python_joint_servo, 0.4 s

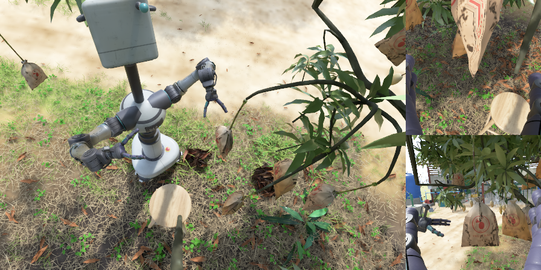R joints 155 45 65 62 19 -47 38, 324 -160 1357, 35 87 34, 93 -37 0, 83, tips 0 -50 96, 8 49 97, -8 49 97. L joints 170 56 65 97 -69 -63 111, 330 200 1214, 88 -33 -35, -38 -92 -7, 83, tips 0 50 96, 8 -49 97, -8 -50 97. Torso joints 198. Camera 617 -223 2084, -25 33 -91, 61 79 12
right.servo_j([2.705, 0.790, 1.142, 1.084, 0.327, -0.827, 0.667])
right.gripper.move(0.083)
right.move_thumb(0.000, -0.050, 0.096)
right.move_index(0.008, 0.049, 0.097)
right.move_middle(-0.008, 0.049, 0.097)
left.servo_j([2.961, 0.986, 1.140, 1.702, -1.201, -1.098, 1.938])
left.gripper.move(0.083)
left.move_thumb(0.000, 0.050, 0.096)
left.move_index(0.008, -0.049, 0.097)
left.move_middle(-0.008, -0.050, 0.097)
torso.move(0.198)

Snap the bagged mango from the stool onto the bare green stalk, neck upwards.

right.servo_j([2.705, 0.788, 1.142, 1.082, 0.327, -0.828, 0.668])
left.servo_j([2.962, 1.035, 1.205, 1.739, -1.217, -1.166, 1.955])
left.move_thumb(0.000, 0.050, 0.097)
